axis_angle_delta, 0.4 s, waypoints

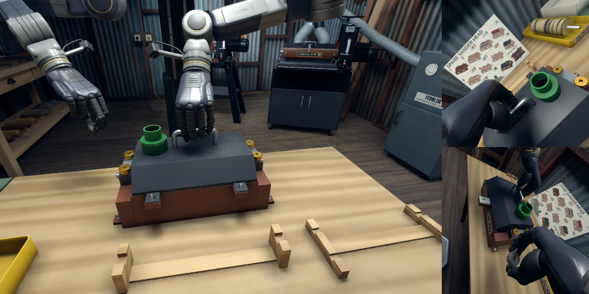R 350 -239 166, 0 0 -100, 65 76 0, 22, tips 15 28 124, 24 64 125, 6 65 125, -10 42 56, -22 42 51. L 455 -8 166, 0 0 -100, -98 21 0, 0, tips 15 -40 124, 21 -53 125, 5 -48 124, -12 -47 121, -29 -49 109. Base. Camera 936 -27 397, -86 16 -48, 19 98 0

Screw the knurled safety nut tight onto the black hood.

right position: 0.0 0.0 0.0; rotation: 0.00 -0.13 0.99 0.8; gripper: 0.8; thumb: 0.2 1.8 -0.6; index: -0.2 -0.8 -0.2; middle: 0.0 -0.8 -0.3; ring: 0.0 -0.1 0.0; little: 0.1 0.0 0.0
left position: 0.0 0.0 -0.1; rotation: -0.15 0.47 0.87 0.2; gripper: 0.5; thumb: 0.0 0.5 0.0; index: 0.0 -0.6 0.0; middle: 0.0 -0.6 0.0; ring: 0.0 -0.4 0.0; little: 0.0 -0.5 0.0
base: 0.1 0.0 0.0
